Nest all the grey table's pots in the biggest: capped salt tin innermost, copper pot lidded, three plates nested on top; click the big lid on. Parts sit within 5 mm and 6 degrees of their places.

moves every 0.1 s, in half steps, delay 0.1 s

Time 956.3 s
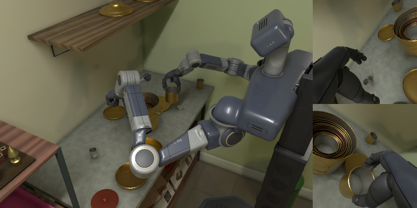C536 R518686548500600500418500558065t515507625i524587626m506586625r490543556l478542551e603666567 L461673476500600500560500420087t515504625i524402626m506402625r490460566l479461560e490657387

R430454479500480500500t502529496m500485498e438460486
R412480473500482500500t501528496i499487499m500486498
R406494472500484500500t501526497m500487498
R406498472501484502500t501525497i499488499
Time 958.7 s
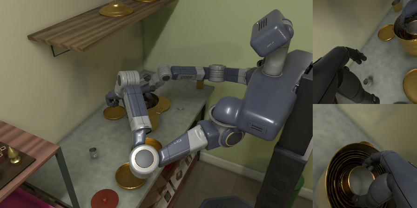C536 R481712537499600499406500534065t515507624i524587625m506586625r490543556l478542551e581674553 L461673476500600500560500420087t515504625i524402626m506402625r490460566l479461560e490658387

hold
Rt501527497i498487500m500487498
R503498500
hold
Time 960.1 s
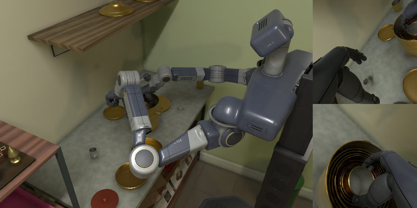C536 R482713538499600499406500534066t515506624i524587625m506587626r490543556l478542551e582674554 L461673476500600500560500420087t515504625i524402626m506402625r490460566l479461560e490657387

Rt500497500i500503500m500503500
Rt500496500i500504500m500504500
Rr500500503l501498502
Rt500498500i500501500r500499504l500499503
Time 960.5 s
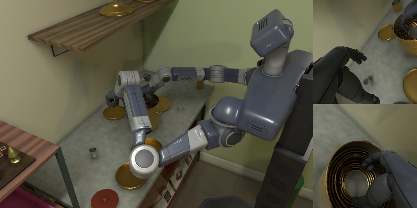C536 R482712538499600499406500534074t515502624i524591626m506591626r490543556l478542551e582674554 L461673476500600500560500420087t515504625i524402626m506402625r490460566l479461560e490657387

Rr500498507l501498506
Rr500499504l500499504
R503494500t500501500r500501503l500500502
R503472500m501500500r500500502l500500502
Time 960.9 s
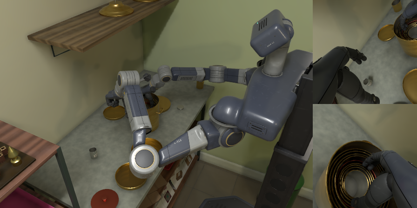C536 R482712538499600499406500534076t515501624i524592626m506592626r490541563l478539557e582674554 L461673476500600500560500420087t515504625i524402626m506402625r490460566l479461560e490658387

R503444500r500500502l501499503
R504414502
R511402507500502500500r500500501e490448510
R533424535500510500500r500499501e513458523
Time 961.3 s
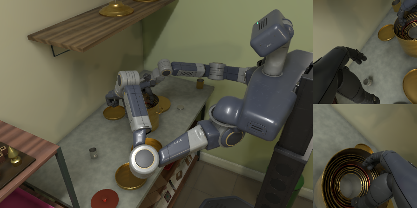C536 R482696538499600499406499534076t515501624i524592626m507592626r490541565l479539559e580666555 L461673476500600500560500420087t515504625i524402626m506402625r490460566l479461560e490658387

R555454566500520500500
R566480583500524500500r500499501
R570494588500524500500
R571498586499524498500e562506530
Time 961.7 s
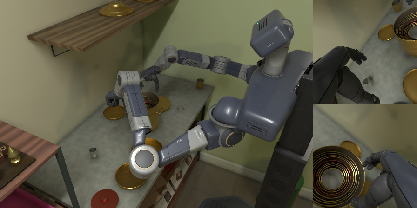C536 R494690552499600499412499547075t515501624i524592626m507592626r490540566l479538560e591665562 L461673476500600500560500420087t515504625i524402626m506402625r490460566l479461560e490658387

R571498586499524498500e562502527
R571498586500524500500e561504523
R571498586500524500500
R570496588500524500500
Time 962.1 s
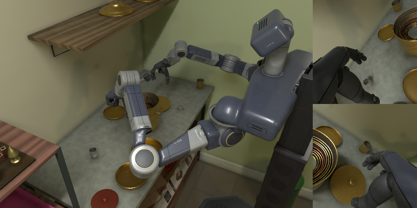C536 R509689572498600499422500563075t515501624i524592626m507592626r490540566l479538560e605666568 L461673476500600500560500420087t515504625i524402626m506402625r490460566l479461560e490657387

R570498588500524500500
R570498585502524499500e552498510
R570498585502524499500e547494508
R571496586500526500500e542498505
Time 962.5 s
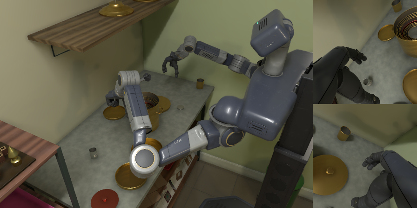C536 R524689591498600499435500576075t515501624i524592626m507592626r490540566l479538560e617667570 L461673476500600500560500420087t515504625i524402626m506402625r490460566l479461560e490657387

R571496586500526500500e538500503
R568498586500524500500e535496503
R568498586500524500500e530494502
R570496585500524500500e527492502
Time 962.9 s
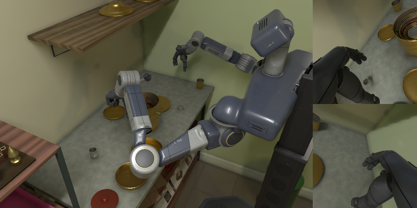C536 R541689613498600499453500588075t515501624i524592626m507592626r490540566l479538560e626667570 L461673476500600500560500420087t515504625i524402626m506402625r490460566l479461560e490657387

R568496582502524499500e521492501
R556498568502520499500e514490502
R540498547500514500500
R521498524
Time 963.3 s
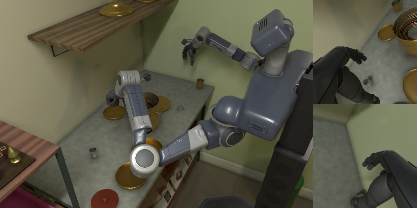C536 R553689627498600499466500594075t515501624i524592626m507592626r490540566l479538560e630665570 L461673476500600500560500420087t515504625i524402626m506402625r490460566l479461560e490658387

R508498507
hold
hold
hold
